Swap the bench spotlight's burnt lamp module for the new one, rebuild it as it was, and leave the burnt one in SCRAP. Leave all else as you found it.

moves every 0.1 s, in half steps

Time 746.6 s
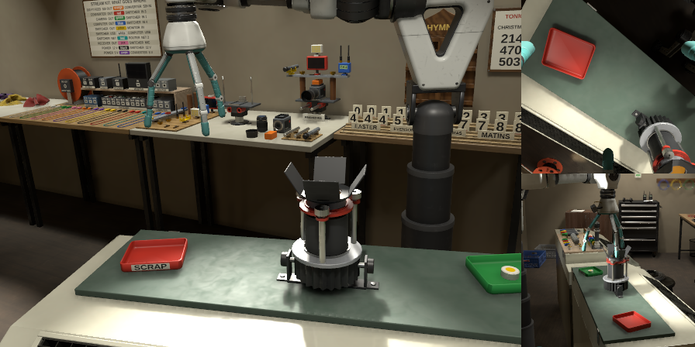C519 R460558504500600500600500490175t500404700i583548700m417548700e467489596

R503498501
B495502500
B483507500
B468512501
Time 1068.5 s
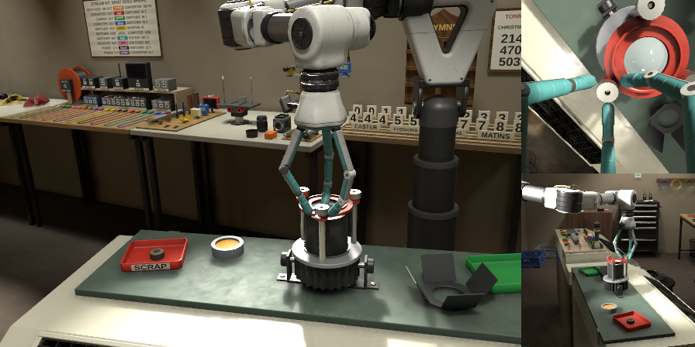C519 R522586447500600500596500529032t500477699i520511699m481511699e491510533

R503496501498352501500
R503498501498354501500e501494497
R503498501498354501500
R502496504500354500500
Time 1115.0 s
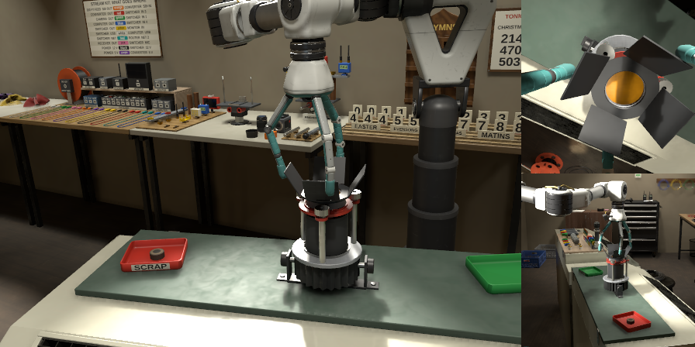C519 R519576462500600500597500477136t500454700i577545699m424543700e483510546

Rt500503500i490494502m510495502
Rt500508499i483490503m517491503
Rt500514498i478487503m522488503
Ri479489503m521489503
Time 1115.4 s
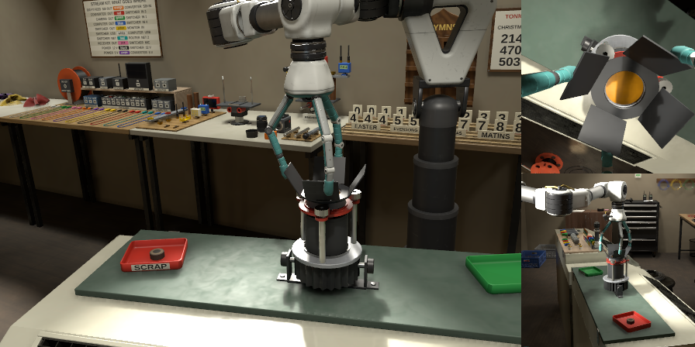C519 R519576462500600500597500477126t500457699i573540700m428540700e483510546

Rm521490503
hold
R501494502i479491503
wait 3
Rt500508499i484493503m515493503
Rt500503499i495498501m505498501
Rt500499500i501500500m499500500
Rt500498500i501500500m499500500
R504494503t500498500i501500500m499500500
Rt500498500i501501501m499501501
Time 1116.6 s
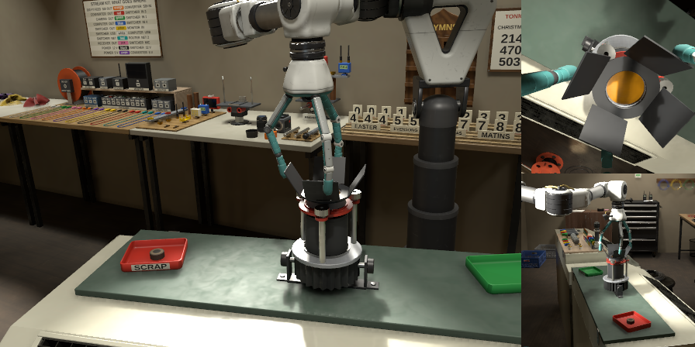C519 R519576462500600500597500477131t500455699i576542699m426541700e483510546

Rt500493500i504503500m495503500
R504494503t500482500i508506500m491507500
R504482503t500473501
R504462503t500468500i503503500e499484498
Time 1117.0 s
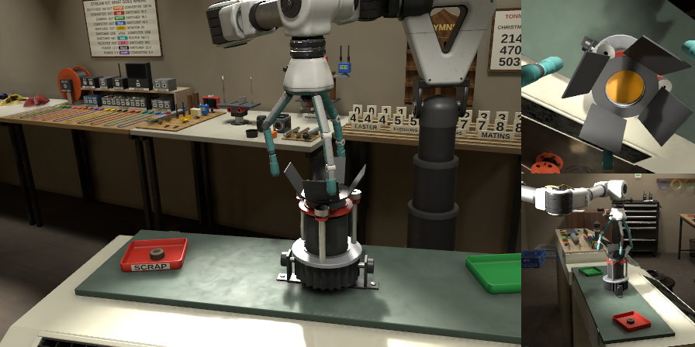C519 R519575462500600500597500477158t500437699i584548699m417548700e483510546

R504430503t500472500e497472499
R504402503t500478500
R501390502t500488500
R502394504
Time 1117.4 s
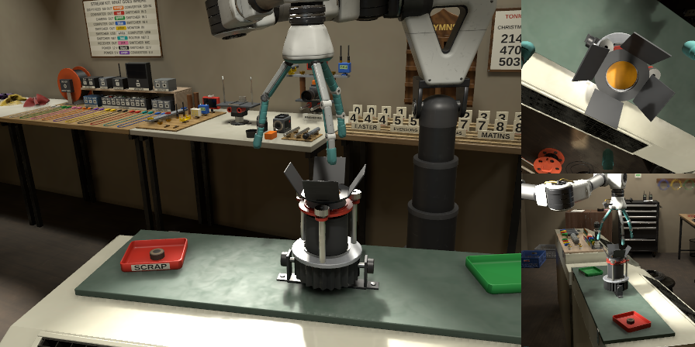C519 R519560462500600500597500477175t500404700i584548699m416548700e483505545

R504418503
R504442503
R504468503
hold
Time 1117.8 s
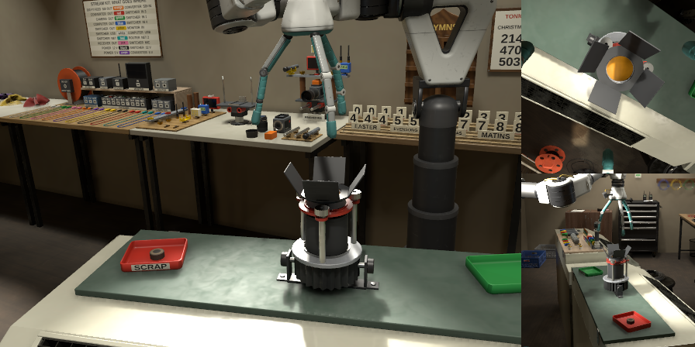C519 R519551462500600500597500477175t500404700i584548699m416548700e484502543

hold
hold
R503496501
hold
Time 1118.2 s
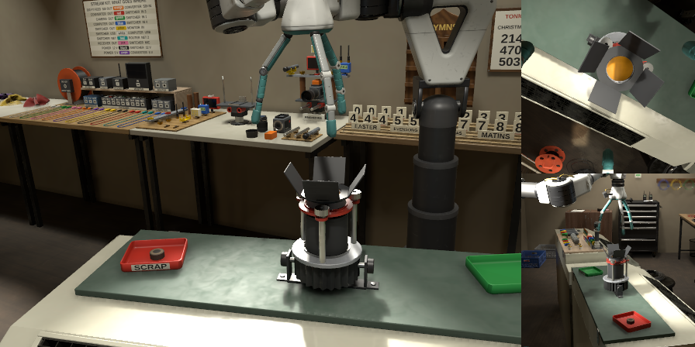C519 R519550462500600500597500477175t500404700i584548699m416548700e484502543

hold
hold
hold
hold
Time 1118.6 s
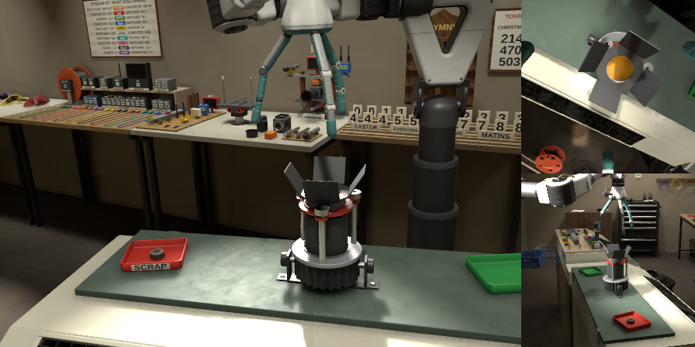C519 R519550461500600500597500477175t500404700i584548699m416548700e484502543

done
